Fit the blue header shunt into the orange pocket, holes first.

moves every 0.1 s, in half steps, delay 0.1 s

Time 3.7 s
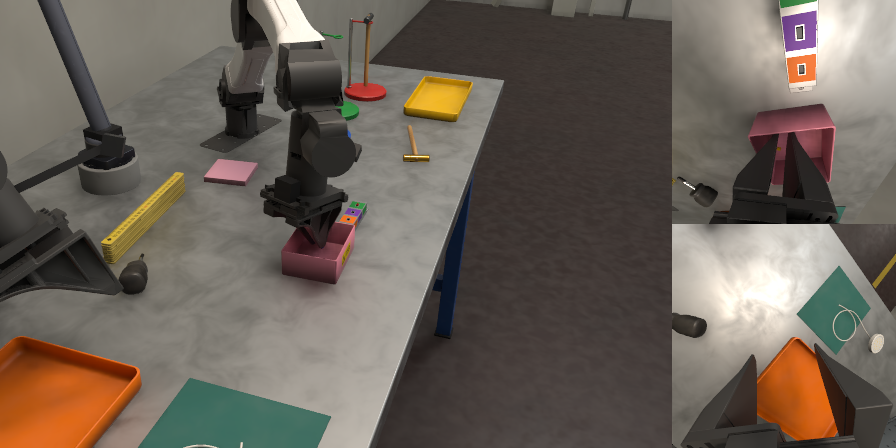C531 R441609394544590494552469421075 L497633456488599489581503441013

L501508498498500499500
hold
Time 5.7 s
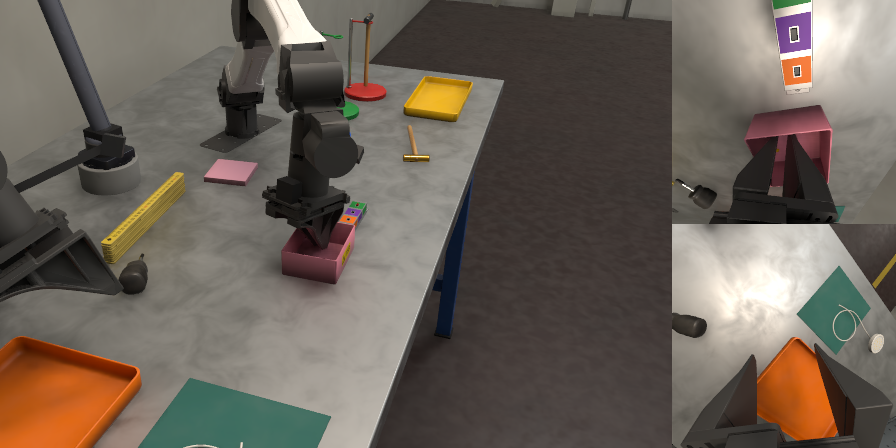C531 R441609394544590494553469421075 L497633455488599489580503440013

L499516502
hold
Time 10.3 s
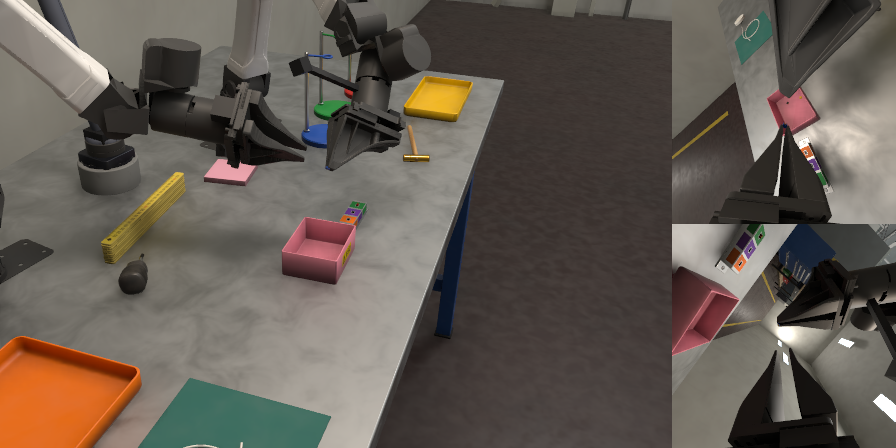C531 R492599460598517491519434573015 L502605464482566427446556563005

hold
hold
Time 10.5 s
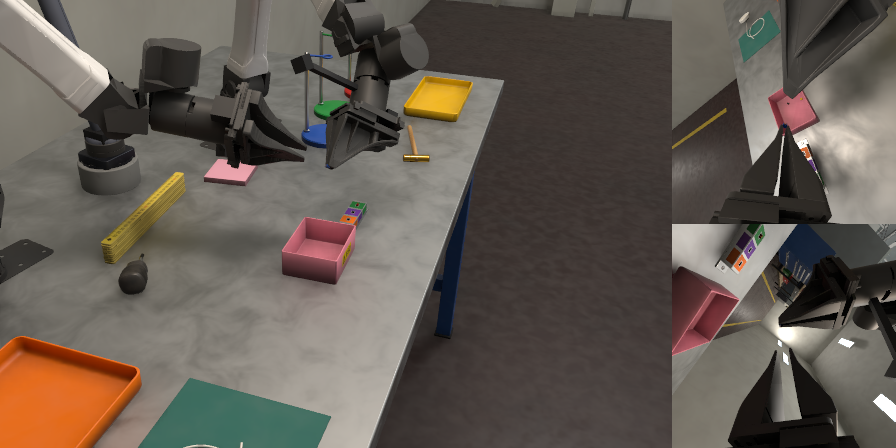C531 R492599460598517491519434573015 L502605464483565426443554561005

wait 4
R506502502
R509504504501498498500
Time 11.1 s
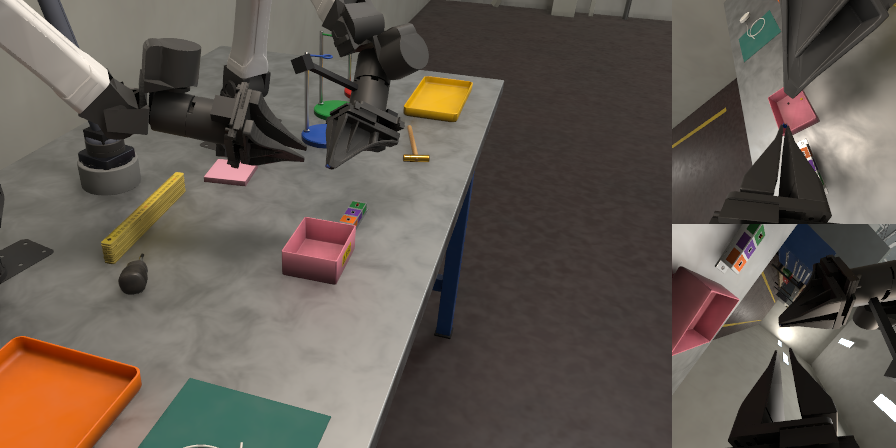C531 R492599460598517491519434573015 L502605464483565426443554562005

R517508507503498499500
R523510507503498497500
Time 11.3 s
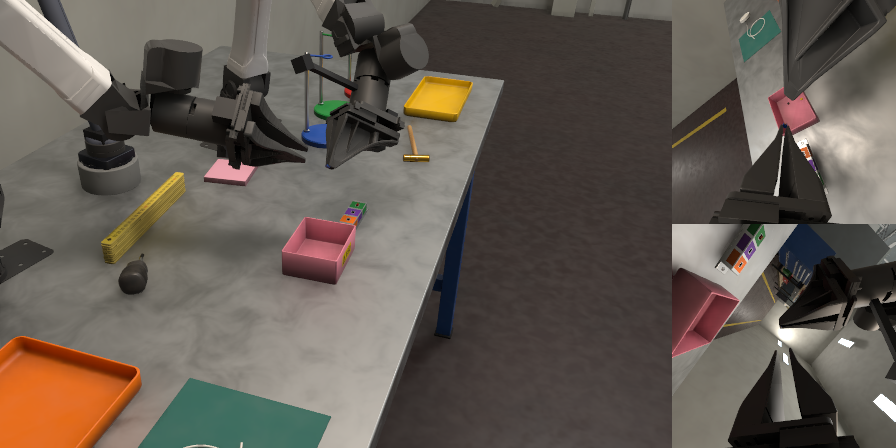C531 R493599460598517491518434572015 L502605464483565426443554562005

R528512507
R526514506503500497500
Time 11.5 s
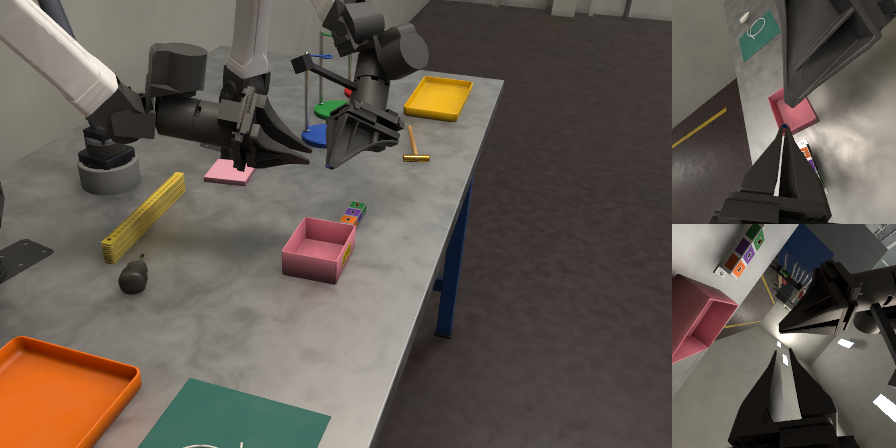C531 R495601461598517492518433572015 L502605464483565426443554561005

R524510505503498497500
R519508505
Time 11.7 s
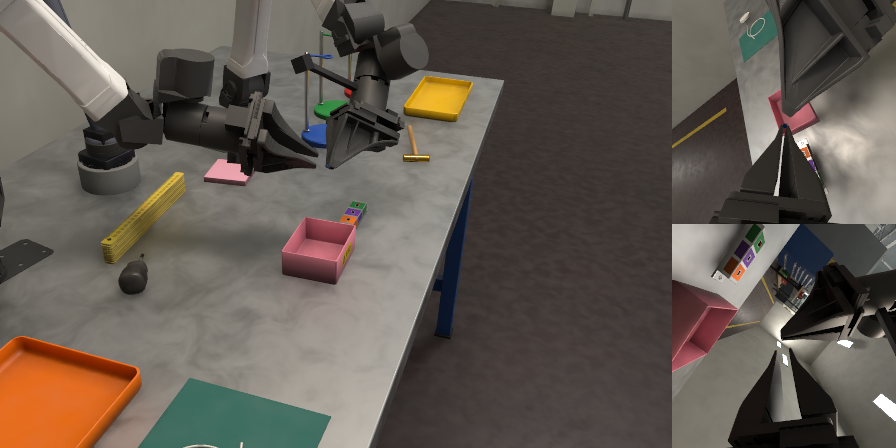C531 R497602461598517492517432572015 L502605464483565426443554561005

R515504506
R511502504
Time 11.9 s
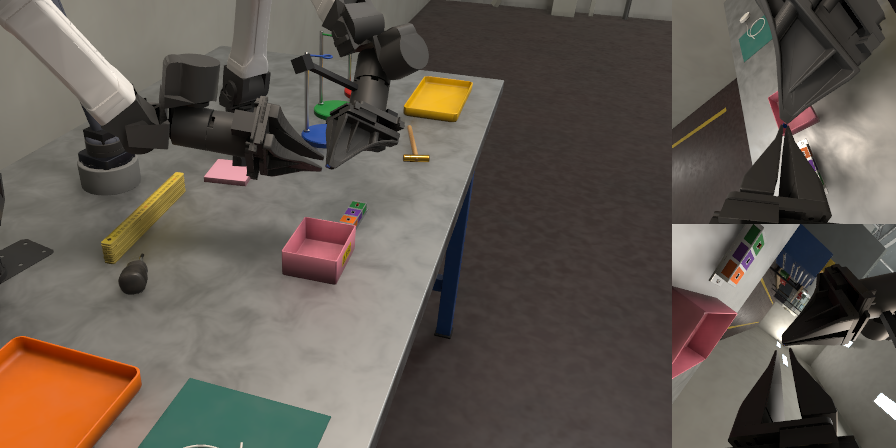C531 R499603461598516493516432571015 L502605464483565426443554561005

R510500502
R507500503
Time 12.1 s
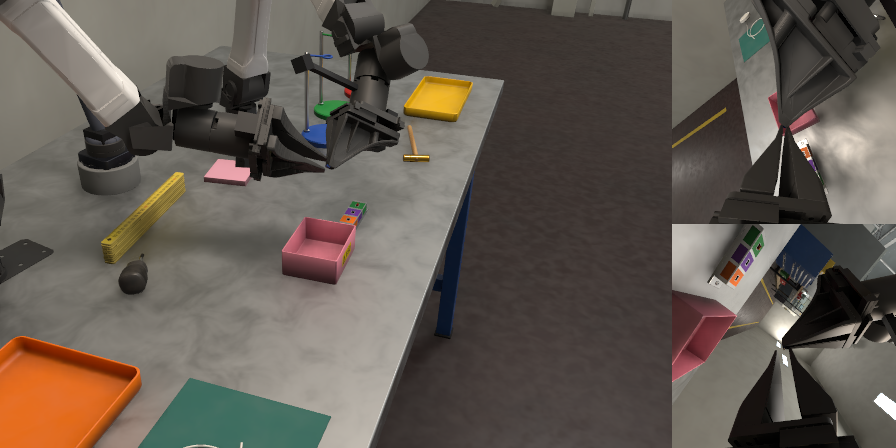C531 R500604462598516492517432571015 L502605464483565426443554562005

hold
hold
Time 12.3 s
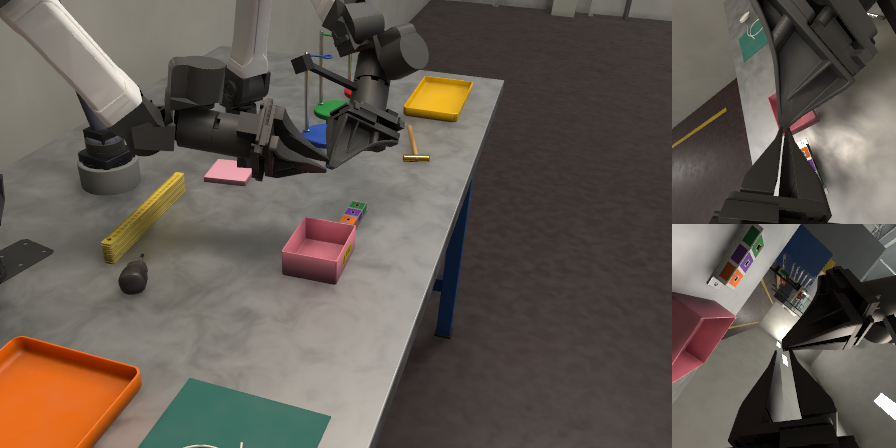C531 R500604462598516492517432571015 L502605464483565426443554561005

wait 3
R503498503501500498496
hold
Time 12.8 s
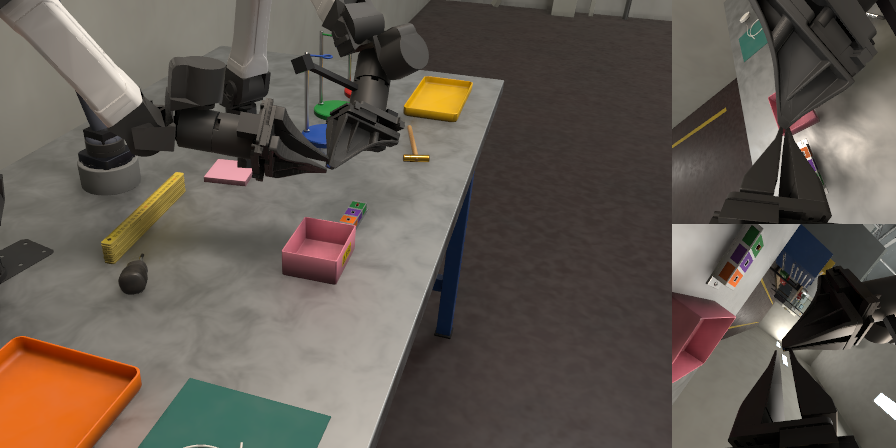C531 R500604462598516493516432571015 L502605464483565426443554561005

R504500500501500498497
hold
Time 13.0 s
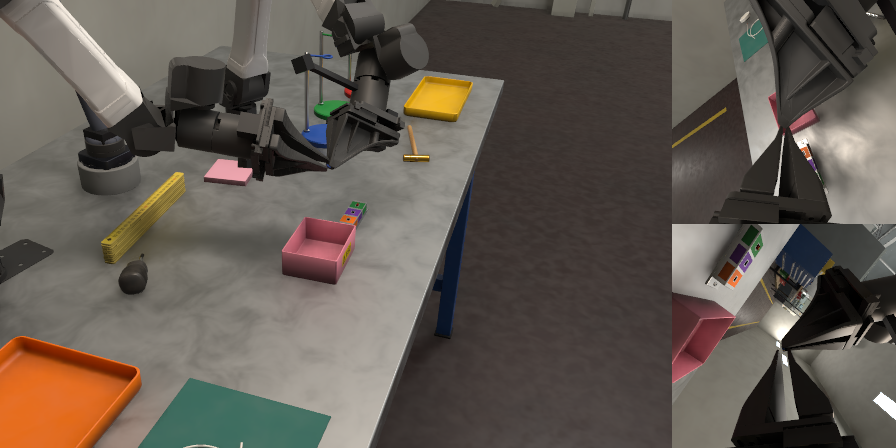C531 R500604462598516493516432571011 L502605464483565426443554561005

R503500503500500500497
R502500501
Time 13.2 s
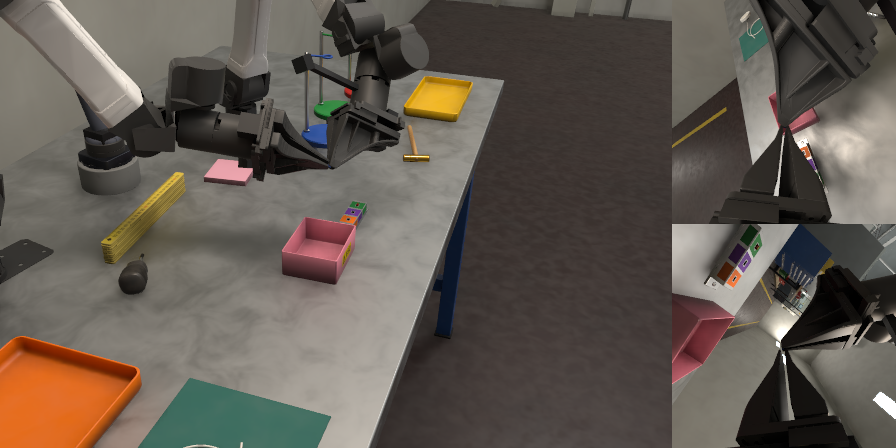C531 R501604462599515493516432571002 L502605464483565426443554561005

hold
hold
L498494499498500499516
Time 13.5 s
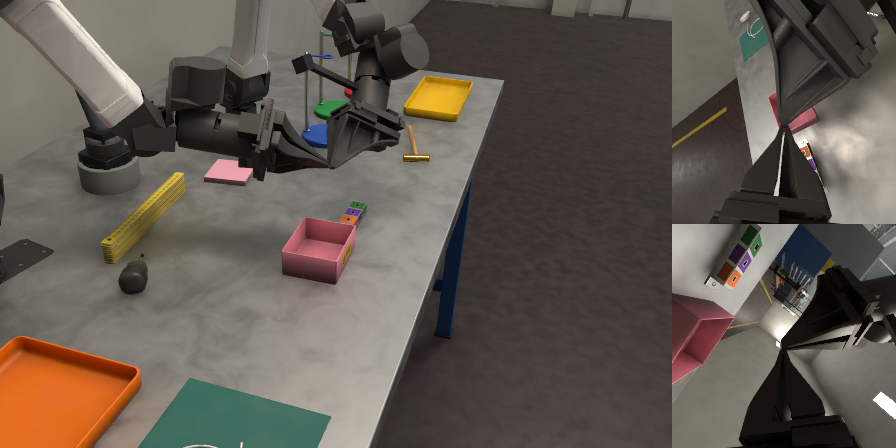C531 R501604462599515493516432571001 L502605464483565426443554561005

R502500501500500500506
hold
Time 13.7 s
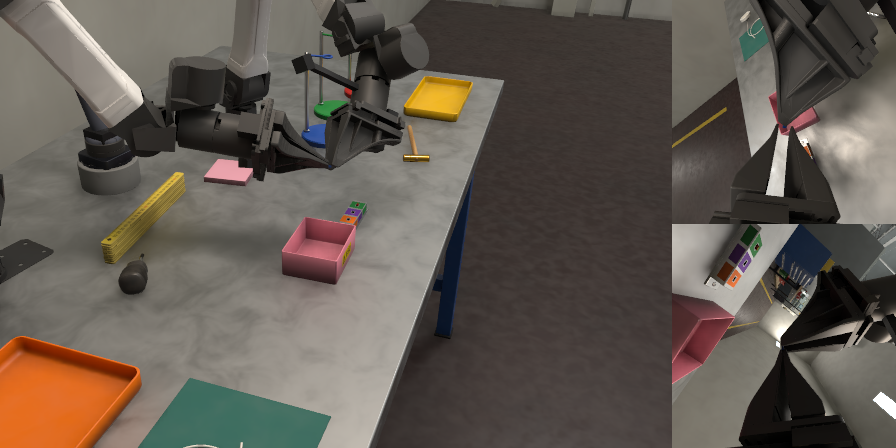C531 R501604462599515493516432571001 L502605464483565426443554561021

hold
L500494504
L505494509
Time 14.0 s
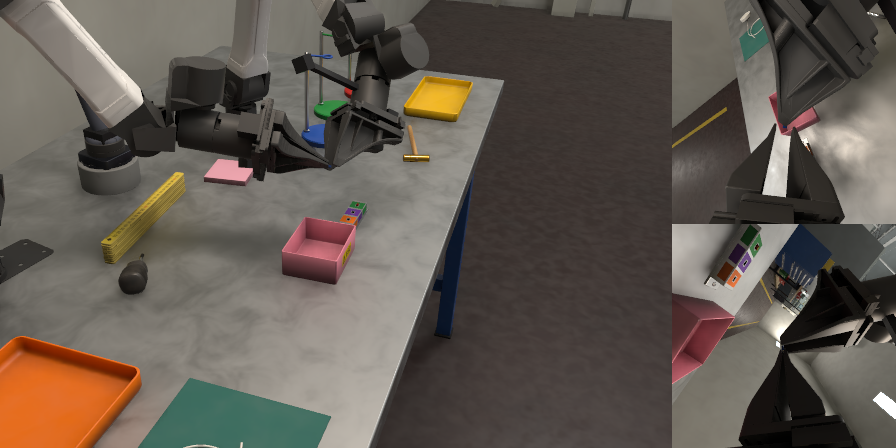C531 R501604462599515493516432571002 L502605464483565426443554561021

L512492520499502497510
L520490531499504491500
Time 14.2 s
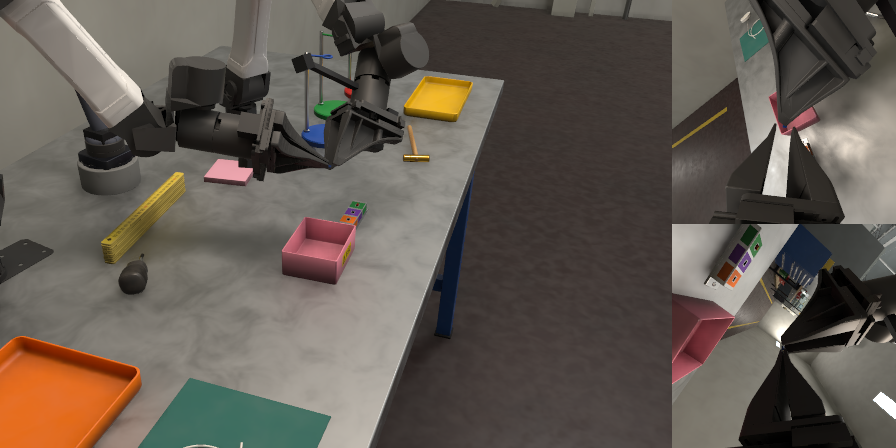C531 R501604462599515493516432571002 L502605464483565426443555561021

R502500501497498501500 L529486546501510477510
R504502501491496505500 L537482558504516463500
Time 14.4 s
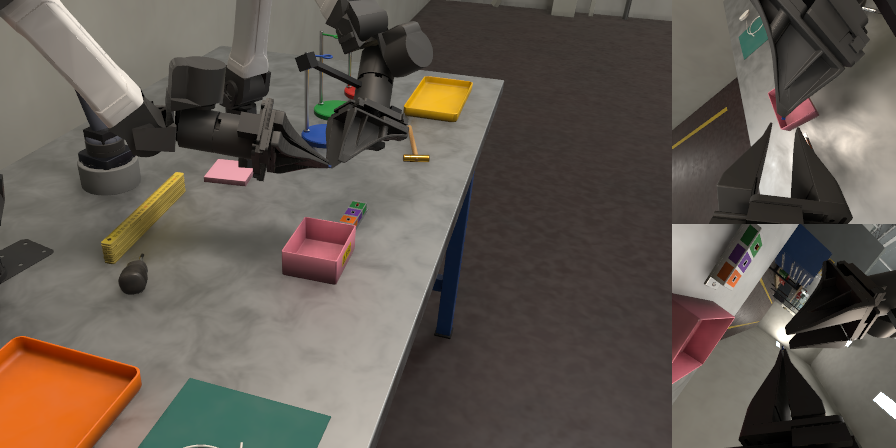C531 R501604462599515493516432571002 L504605467484566427444555562031

R505506504482490512500 L540480567506520451500
R507506505472482517500 L541480570509524443500
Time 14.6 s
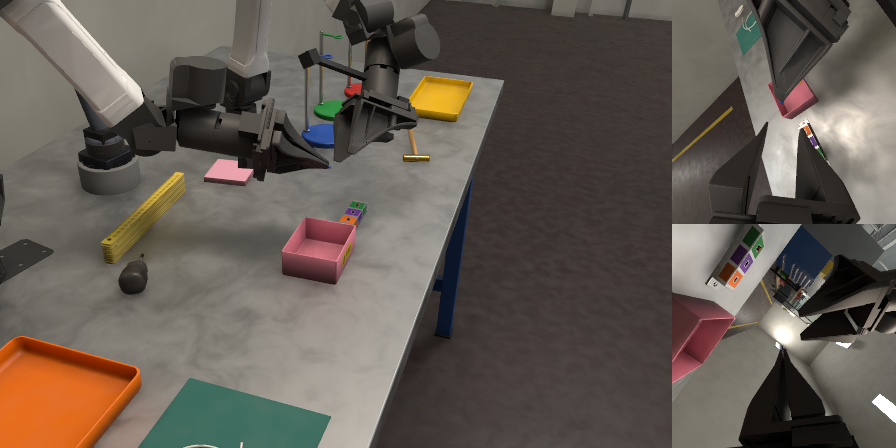C531 R501604462598517493516434573002 L508604473488568428454561565040

R507504505461476521500 L541482572513528441500
R508506507455470527500 L544482575517530440500
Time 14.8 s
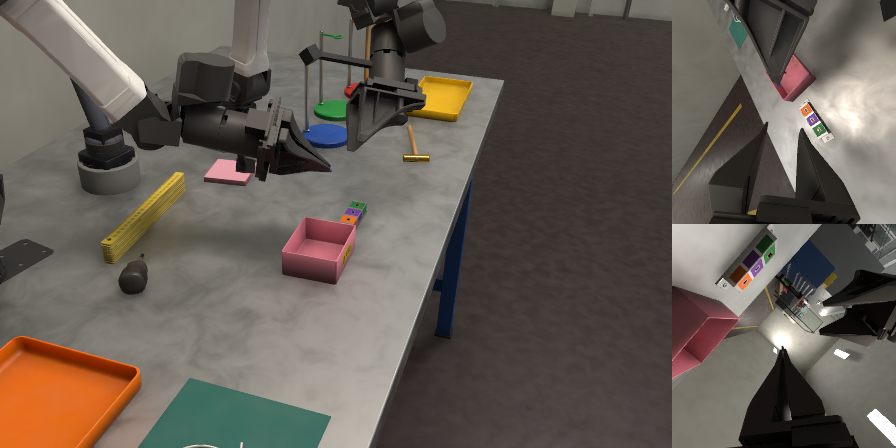C531 R501606463597523497516441579002 L512602479495572430472566570040

R510506508450464530500 L543482577522532440500
R510506508452462528500 L543482577523534440500
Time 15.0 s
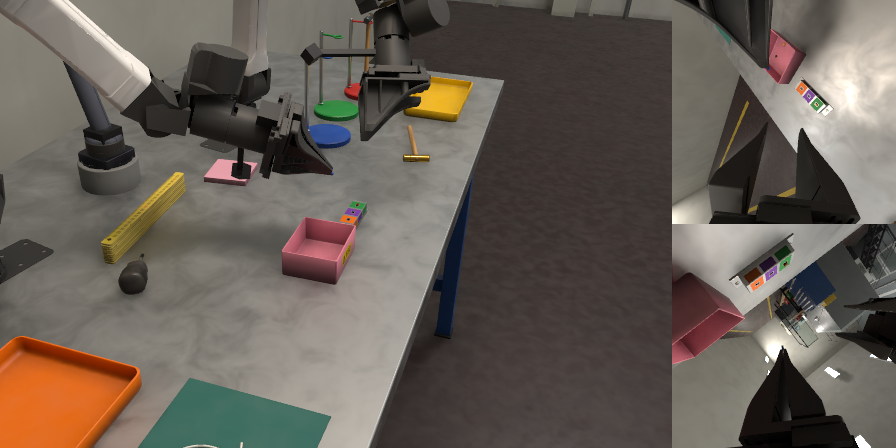C531 R502607463596529501514452586002 L515601484501574433487567573040

R510514506452458528500 L543480577526534444500
R508522507453456531500 L542482579529534447500
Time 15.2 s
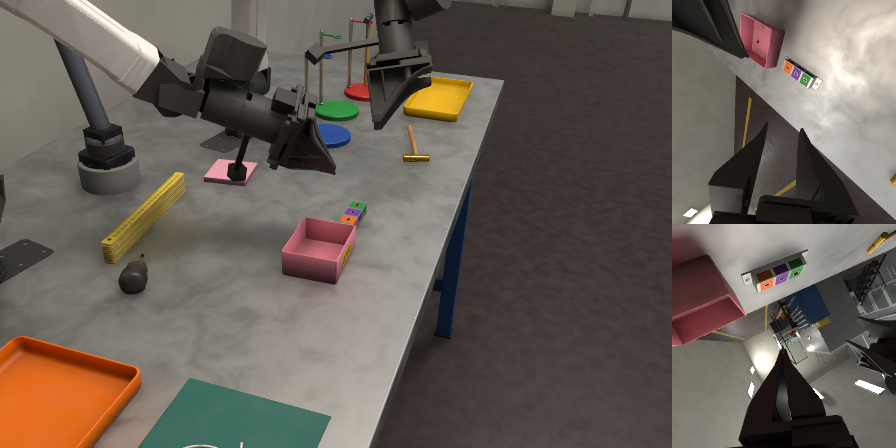C531 R503607464591541508504472596002 L520600494512578439514560579040

R508524507456452530500 L541482581533536449500
R507520509460450530500 L542482579536538452500
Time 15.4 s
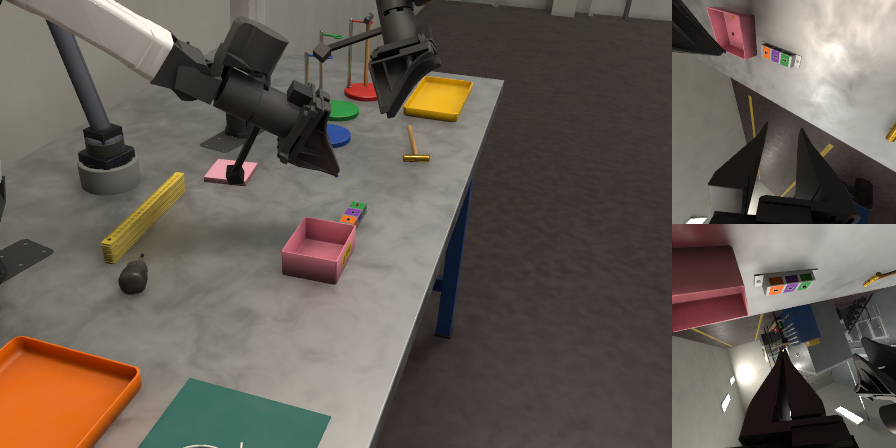C531 R504609465584552513492487599002 L525598501519581445534547581040

R508518507465448529500 L542482574537536456500
R510518508467444528500 L538482568534532462500
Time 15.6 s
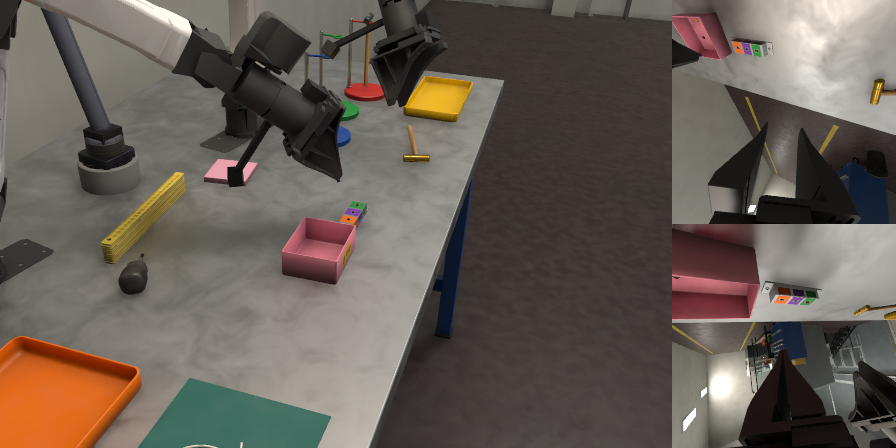C531 R505611466575563519476499597002 L529597509526583451551531580040

R510520508473442526500 L529484557527524470500
R510522508477440525500 L521488540519518479500
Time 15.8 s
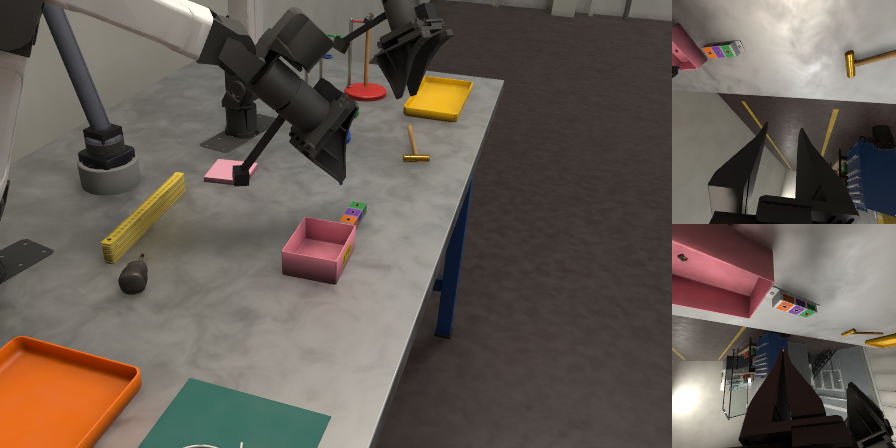C531 R506612466565572524458507591002 L533596515533585458563514577040

R509522510482438525500 L512490524511512487500
R509524510486434525500 L504494512507506494500
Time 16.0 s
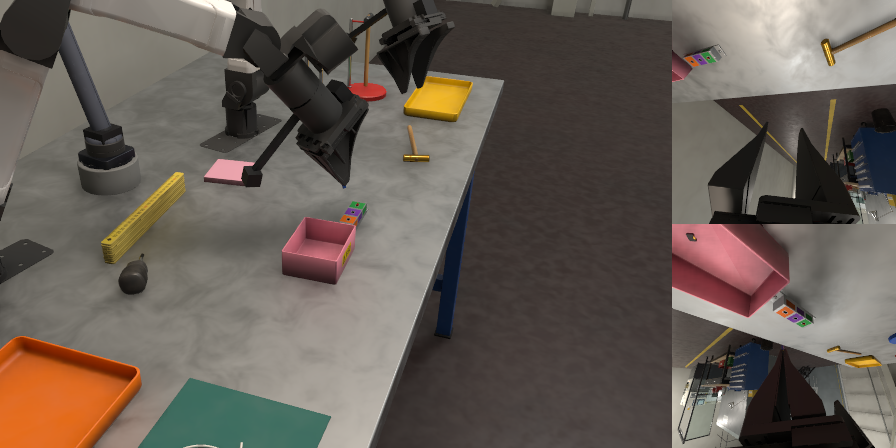C531 R506613467556578529445509583002 L535595519536585461567506574040

R509526510493438523500
R508528507496446520500
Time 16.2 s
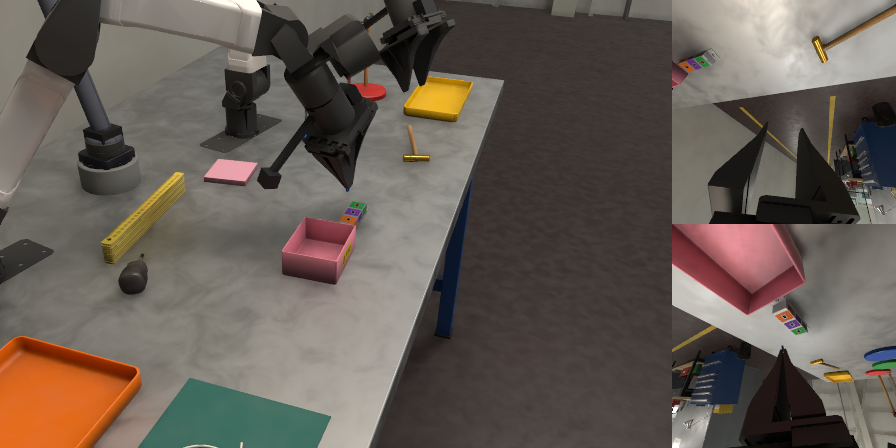C531 R508616468539585536423508564002 L536595520537585462571501571040

R504530506500458517500
R500532504500470511500 L501494503
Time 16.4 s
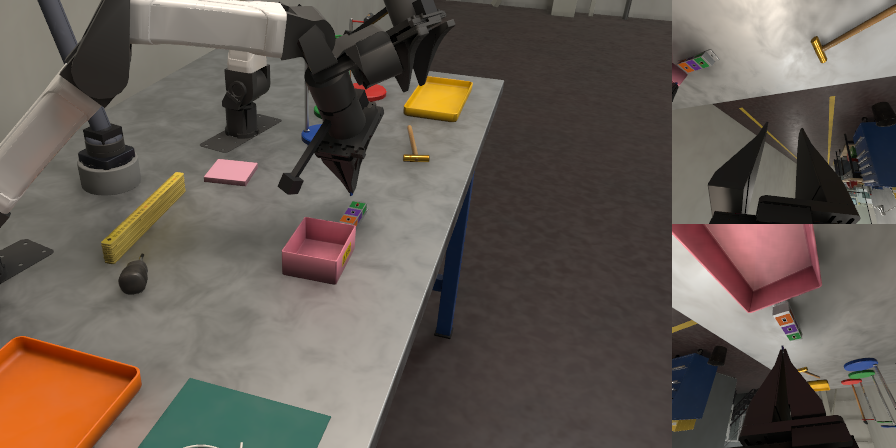C531 R509618469526587541412503548002 L536595520537585462570501571040

R499528502502484505500
R502524501501492503500
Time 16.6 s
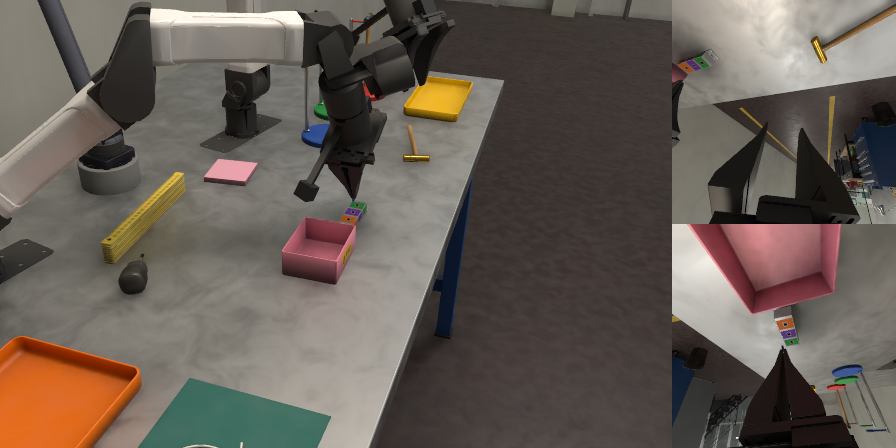C531 R509620470519588543408500540002 L536595520537585462570501571040

R501520498
hold
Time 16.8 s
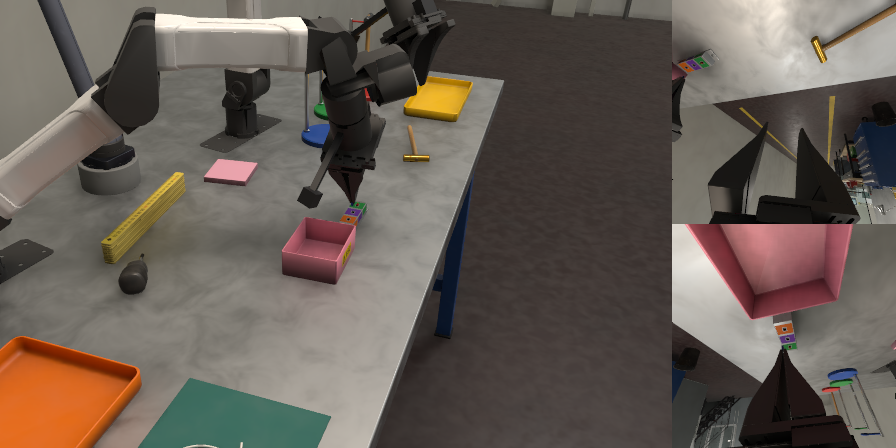C531 R509622470516588544406499535002 L536595520537585462570501571040

hold
R500510500
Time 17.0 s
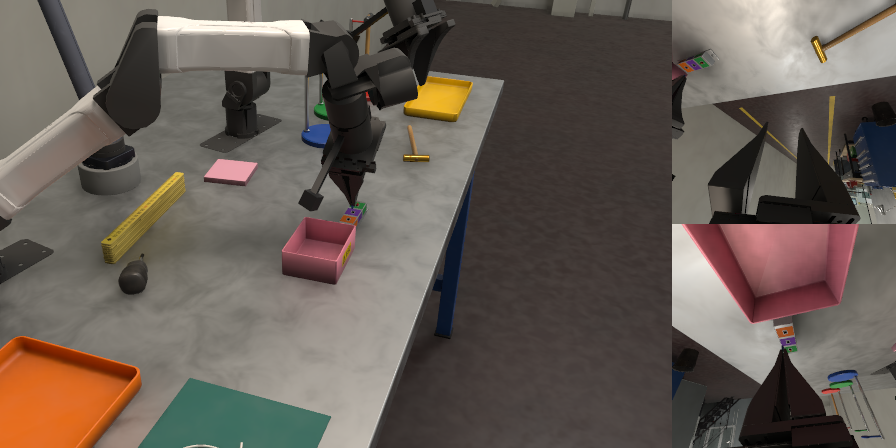C531 R509623470515588544406499535002 L536595520537585462570501571040

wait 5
R500506500502500501500
R500502500503498499500
R496506499
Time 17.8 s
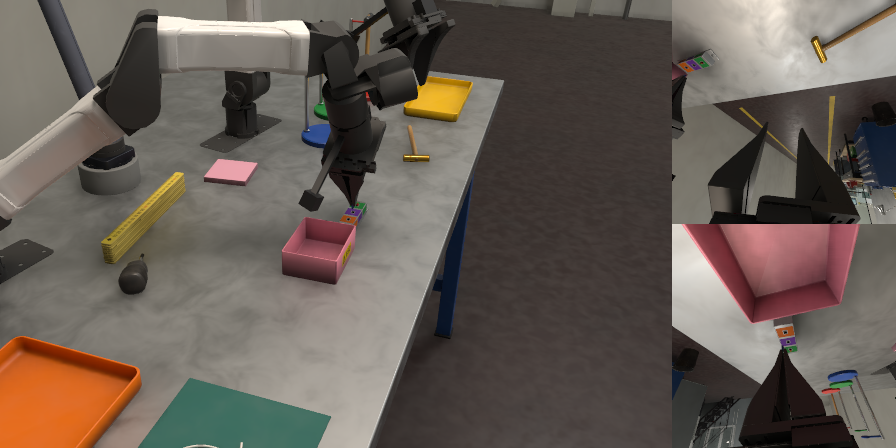C531 R509623470515588544406499535002 L536595520537585462570501571040

R494506498502500501500
R496506499
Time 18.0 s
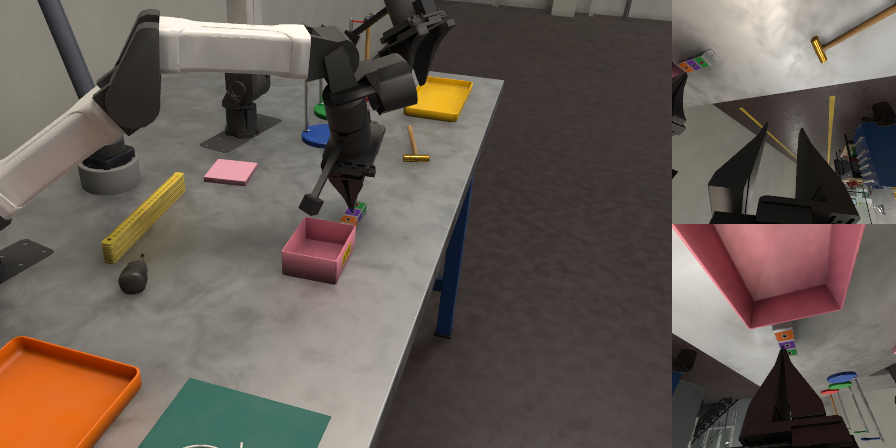C531 R509625470514588545406498534002 L536595520537585462570501571040

R500502500503500497500
R500502500
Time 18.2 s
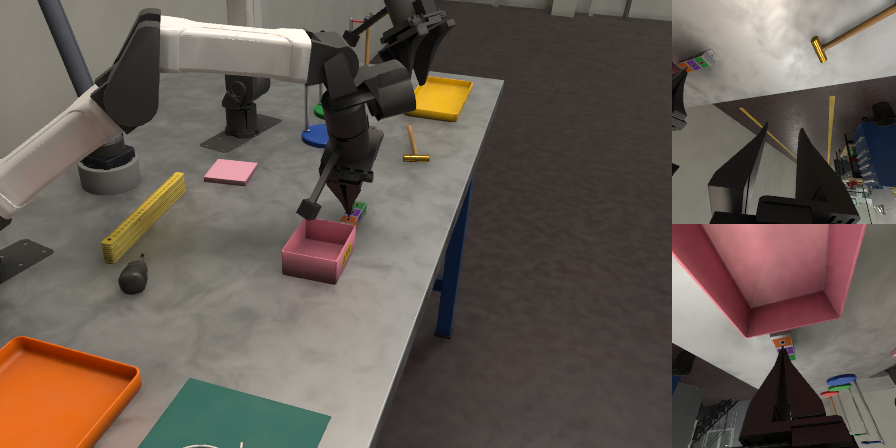C531 R508626470514588545406497535002 L536595520537585462570501571040

R500500500503500499500
R502500501
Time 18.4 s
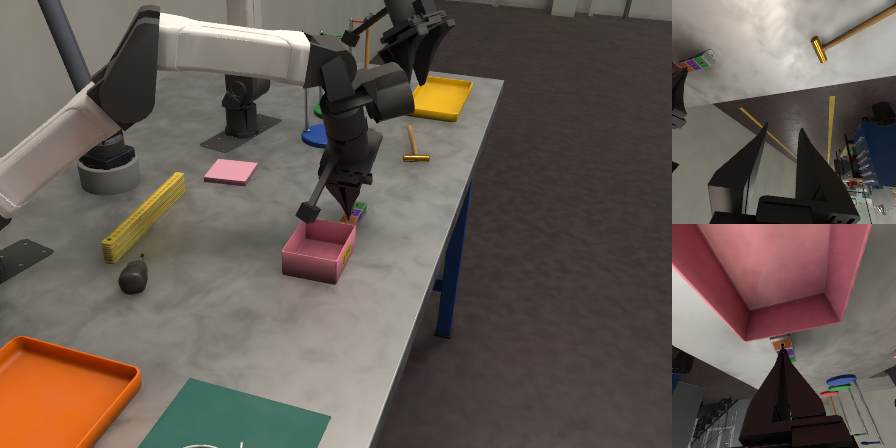C531 R508627470514588546406497534002 L536595520537585462570501571040

R503500499
R501502496
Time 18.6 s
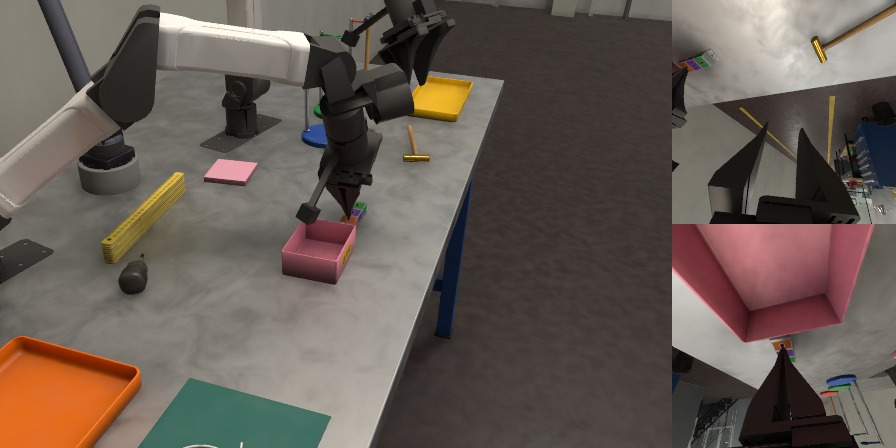C531 R508628470514588546406497534002 L536595520537585462570501571040

R500504500
R499508502
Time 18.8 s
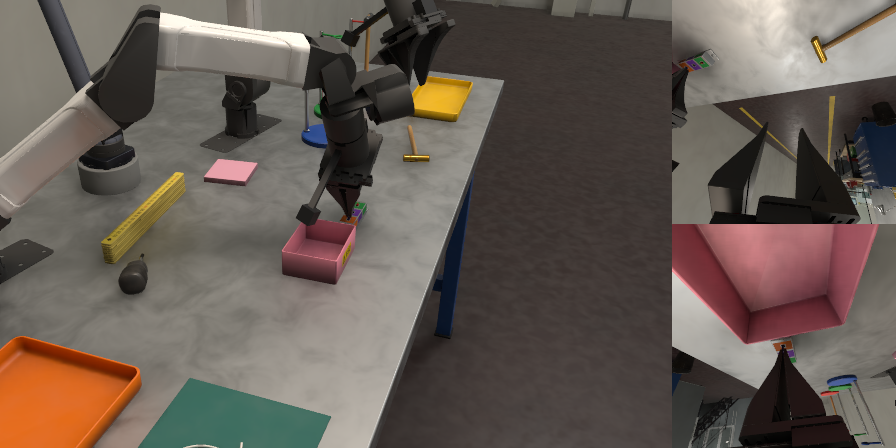C531 R508628470514588546406497534002 L536595520537585462570501571040

R503512499
R503512497
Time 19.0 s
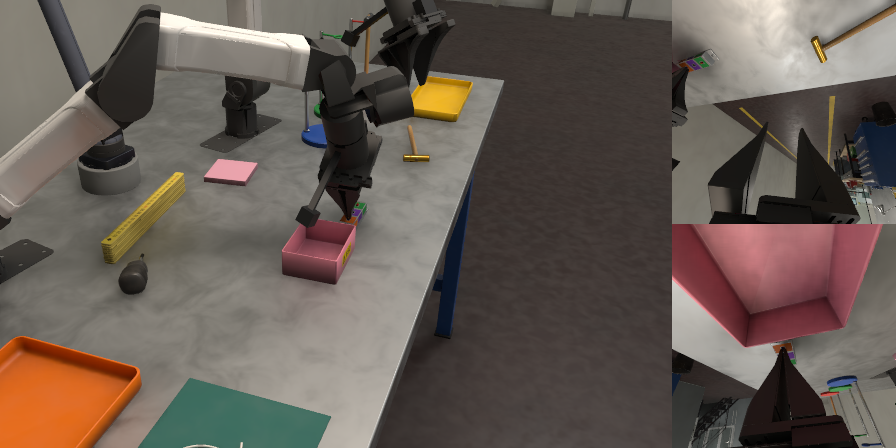C531 R508628470514588546406497534002 L536595520537585462570501571040

R502510501
hold
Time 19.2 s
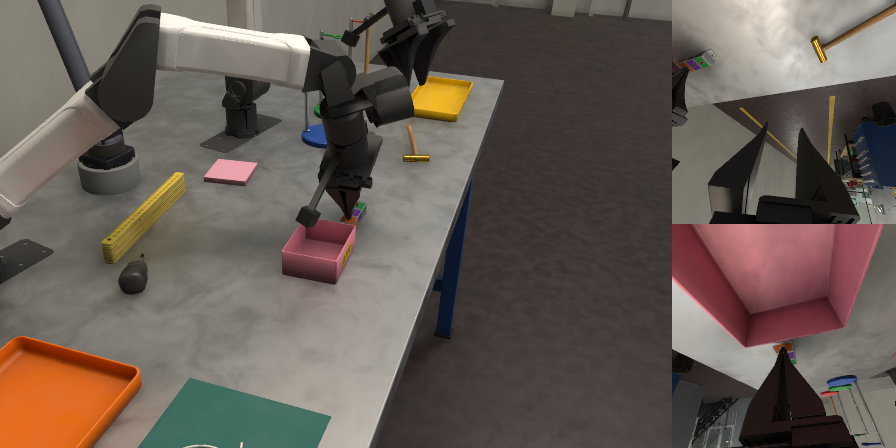C531 R508629470514588546406497534002 L536595520537585462570501571040

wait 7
R501508498
R501506498500500500513
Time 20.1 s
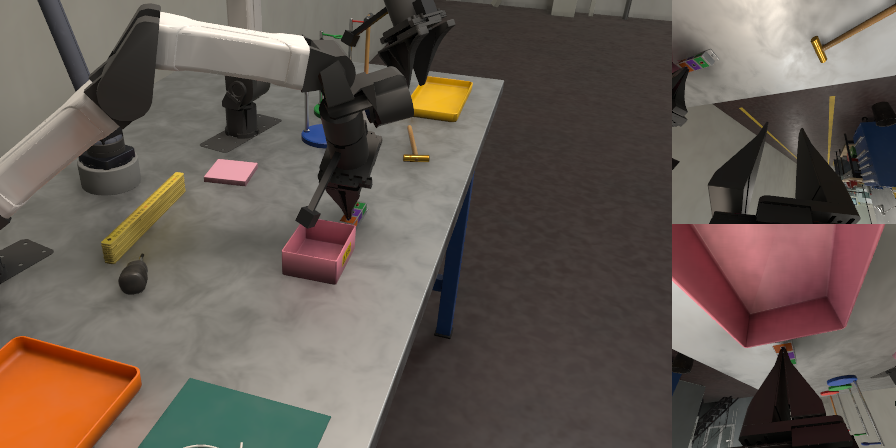C531 R508628470514587546406497534002 L536595520537585462570501571040

hold
R502508501
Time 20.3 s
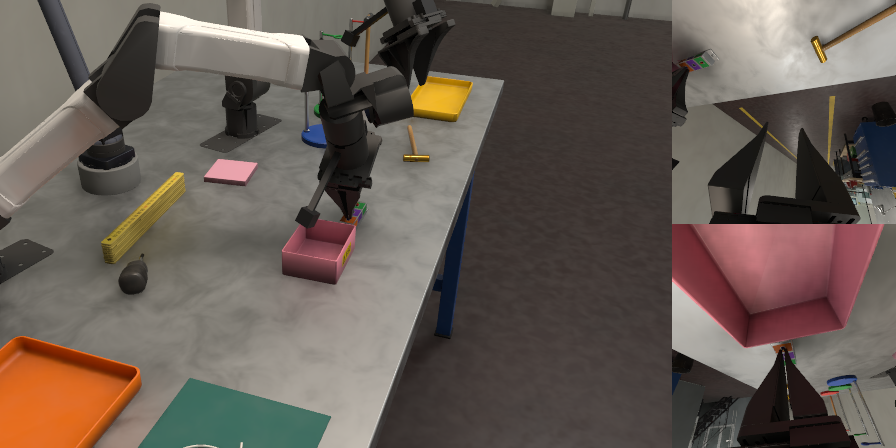C531 R508628470515587546406497535014 L536595520537585462570501571040

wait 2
R503502499
R500496500
R498484499
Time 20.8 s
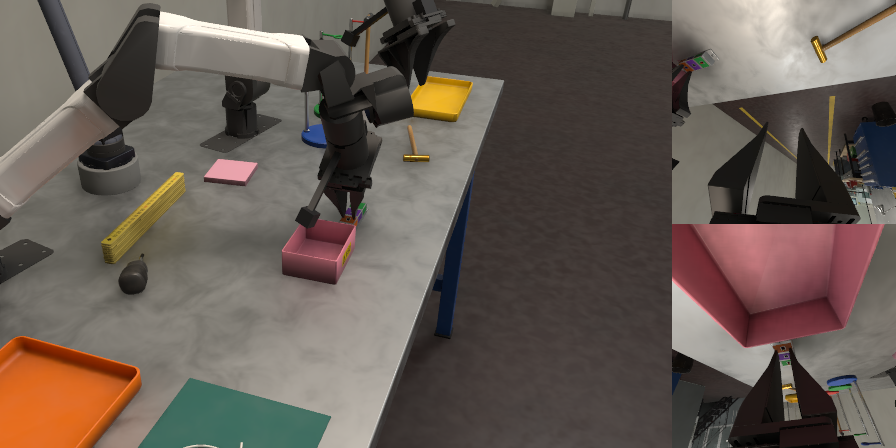C531 R508628470514587546406497534015 L536595520537585462570501571040

R495474496500500500510
R483458493
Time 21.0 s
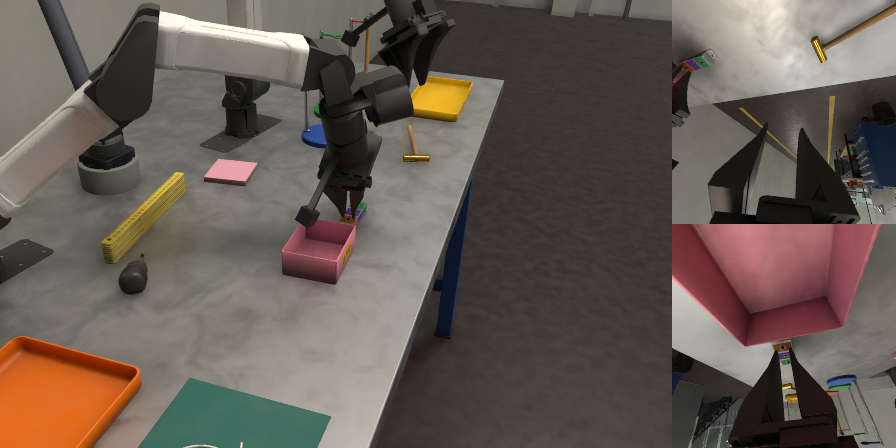C531 R508628470514587546406497534015 L536595520537585462570501571040

R468444488500500500515
R449430487
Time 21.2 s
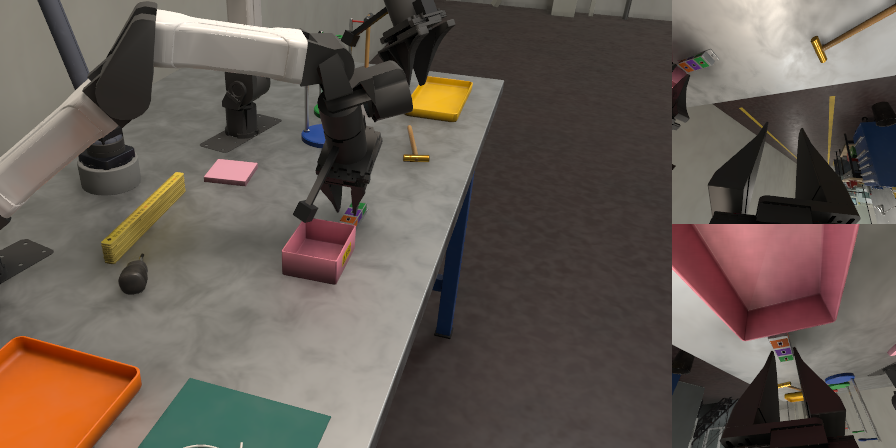C531 R506625469514588546406496534025 L536595520537585462570501571040

R436426481
R431432479
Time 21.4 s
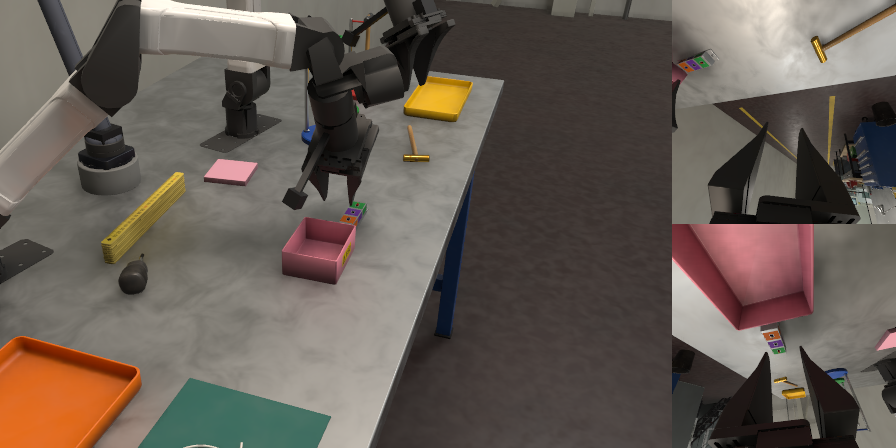C531 R502619468514588546406497534040 L536595520537585462570501571040

R439444480
R452460485
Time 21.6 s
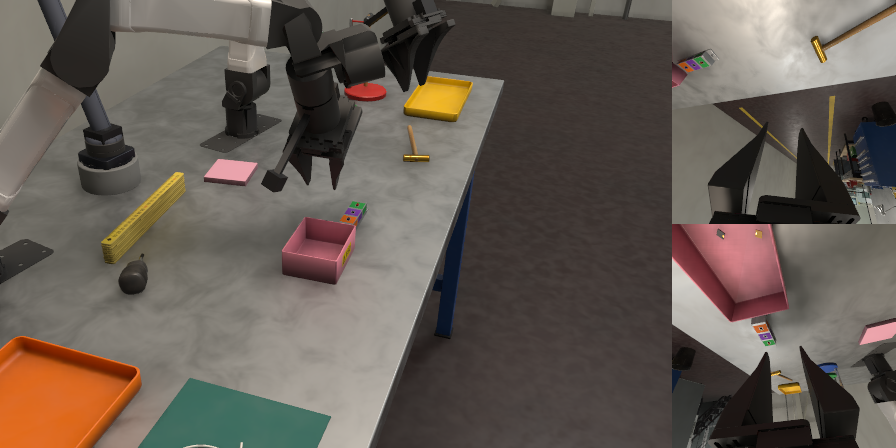C531 R495612466514588546406497534040 L536595520537585462570501571040

R468476489
R481486495
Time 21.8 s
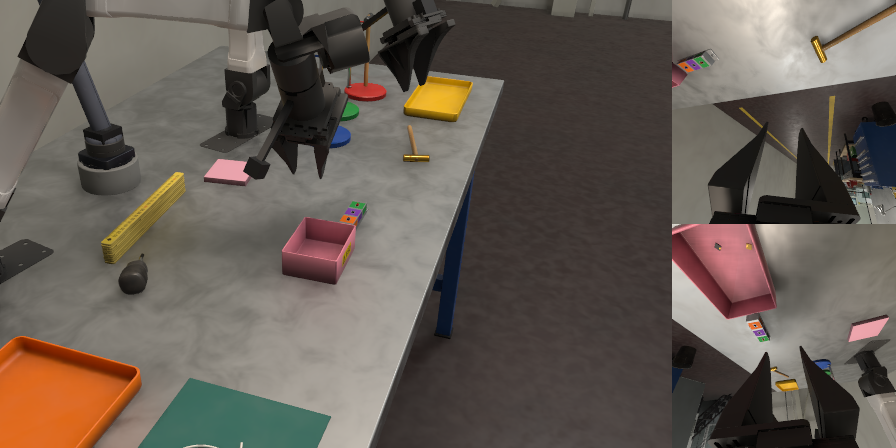C531 R492609465515587546406498534040 L536595520537585462570501571040

hold
hold
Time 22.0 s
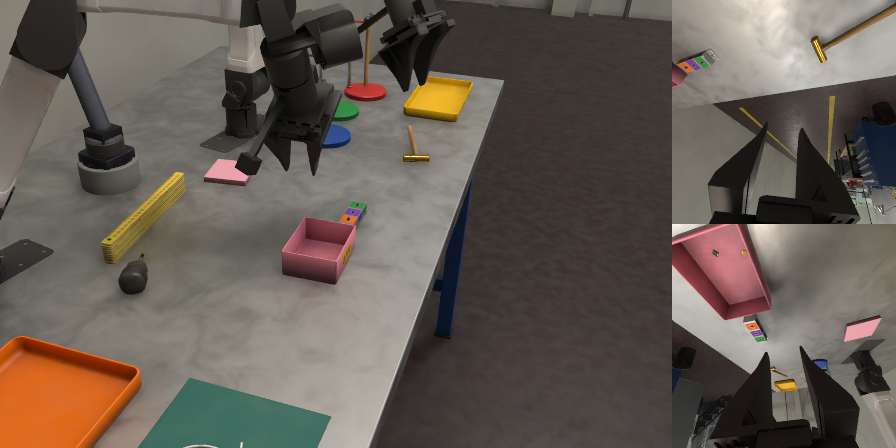C531 R489607465514588546406497534040 L536595520537585462570501571040

R494494498
hold
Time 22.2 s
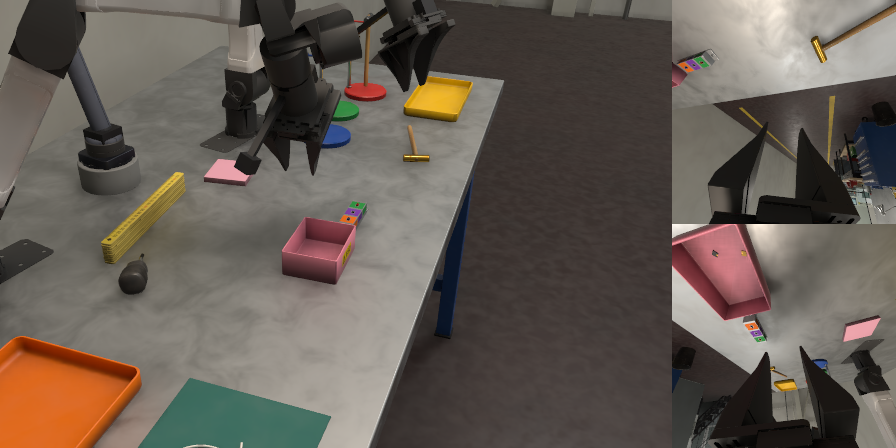C531 R489607465514588546406497534040 L536595520537585462570501571040

R496494499
hold
